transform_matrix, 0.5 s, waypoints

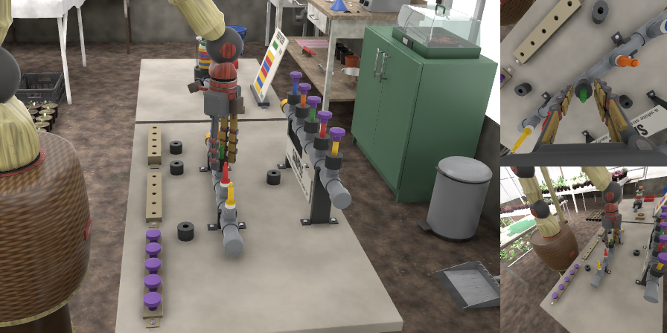R 514 101 107, -1 0 -100, 51 86 -1, 46. Camera 505 -1079 697, 6 89 -46, 100 -5 4
matrix: -0.861 0.508 -0.010 0.514 0.509 0.861 -0.004 0.101 0.006 -0.009 -1.000 0.107; gripper: 0.046

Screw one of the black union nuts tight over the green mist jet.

matrix: -0.836 -0.548 -0.010 0.514 -0.548 0.836 -0.003 0.101 0.010 0.003 -1.000 0.107
